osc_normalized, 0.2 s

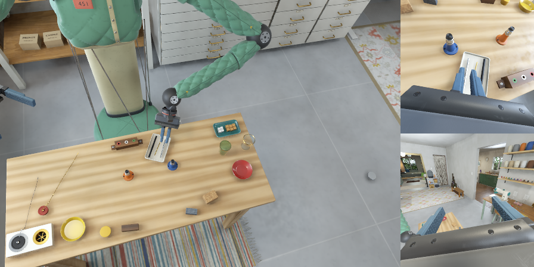R 668 -226 669, 55 83 -7, 82 -52 25, 110. L 513 166 67, 61 -31 -73, -45 -89 0, 14. Camera 1116 52 1292, -43 21 -88, 27 96 9

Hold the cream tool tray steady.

[0.000, -0.002, -0.001, 0.000, 0.000, 0.000, -1.00, -0.011, -0.012, -0.103, 0.003, -0.005, 0.000, 0.74]
